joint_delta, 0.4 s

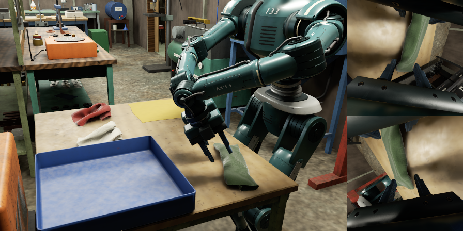R joints 69 -18 -86 42 98 -89 -13, 384 166 78, -48 16 -86, 81 -29 -51, 47. L joints 84 38 -108 80 100 -95 -70, 423 270 79, -47 17 -87, -81 30 50, 47. Torso joints 434. Base. Camera 873 958 518, -37 -85 -37, -92 40 2

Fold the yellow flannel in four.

R546530480633451516611500 L540575519618464553544500 T503 B500500500
